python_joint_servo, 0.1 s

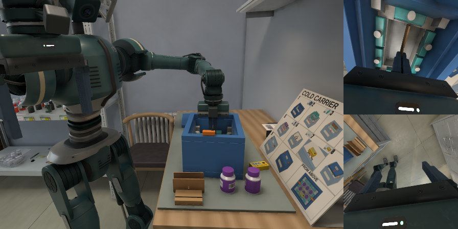R joints -26 113 47 116 -63 97 -138, 354 -325 350, 0 0 -100, 0 -100 0, 110. L joints 80 49 -89 108 -99 85 -13, 435 208 125, 0 1 -100, 95 31 0, 2. Torso joints 486. Base. Camera 676 -506 445, -48 82 -31, 87 49 -5
right.servo_j([-0.454, 1.966, 0.814, 2.032, -1.106, 1.687, -2.415])
right.gripper.move(0.110)
left.servo_j([1.389, 0.862, -1.560, 1.879, -1.723, 1.492, -0.233])
left.gripper.move(0.002)
torso.move(0.486)
base.move(0.000, 0.000, 0.000)

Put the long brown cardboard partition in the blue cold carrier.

left.servo_j([1.378, 0.861, -1.564, 1.874, -1.733, 1.480, -0.235])
left.gripper.move(0.000)
